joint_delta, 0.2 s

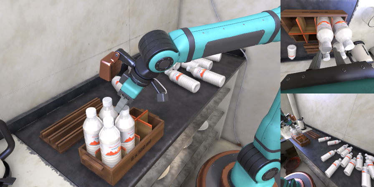R joints -41 -9 105 -21 63 47, 551 334 246, 48 0 -88, 0 100 0, 38. Camera 265 850 676, 33 -76 -55, -91 -41 1

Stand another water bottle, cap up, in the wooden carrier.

R536471491511533473500
